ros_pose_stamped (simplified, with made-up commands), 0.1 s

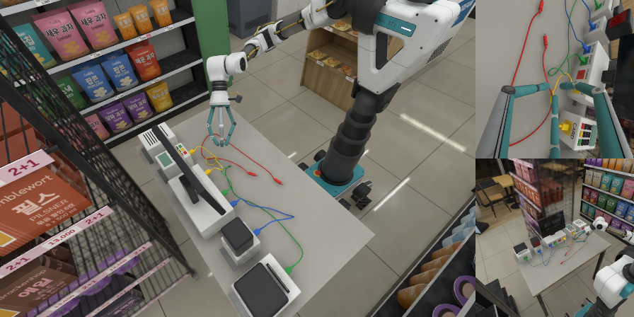R 574 -226 89, 39 54 -75, 91 -8 41, 24, tips 0 -19 200, 16 9 199, -16 9 199. Base. Camera 831 341 801, -30 -52 -80, -82 56 -6
pose: {position: {x: 0.5740, y: -0.2263, z: 0.0893}, orientation: {x: -0.646, y: -0.675, z: -0.353, w: 0.050}}
gripper: {position: 0.0240}
thumb: {thumb_x: 0.0000, thumb_y: -0.0185, thumb_z: 0.1997}
index: {index_x: 0.0156, index_y: 0.0095, index_z: 0.1990}
middle: {middle_x: -0.0157, middle_y: 0.0093, middle_z: 0.1995}
base: {forward: 0.0000, left: 0.0000, turn_left: 0.000}

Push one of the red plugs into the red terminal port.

pose: {position: {x: 0.5688, y: -0.2138, z: 0.0901}, orientation: {x: -0.544, y: -0.782, z: -0.306, w: -0.004}}
gripper: {position: 0.0242}
index: {index_x: 0.0159, index_y: 0.0097, index_z: 0.1991}
middle: {middle_x: -0.0160, middle_y: 0.0095, middle_z: 0.1995}
base: {forward: 0.0003, left: -0.0001, turn_left: 0.000}
